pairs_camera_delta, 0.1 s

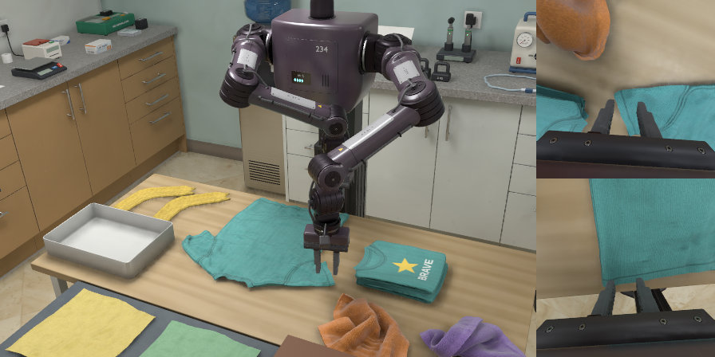R 203 76 1798, 5 88 48, -88 -18 43, 31. L 153 234 1515, 5 88 47, -97 -7 23, 34. Base. Camera 985, -5 -88 -47

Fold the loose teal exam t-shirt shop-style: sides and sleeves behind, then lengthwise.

R: position x=+14 y=+10 z=+1 rotation rx=+0.0 ry=+0.1 rz=-0.1 | L: position x=+1 y=+2 z=+8 rotation rx=+0.5 ry=+6.8 rz=+3.7 | base forward=+0 left=+0 turn_left=+0.0
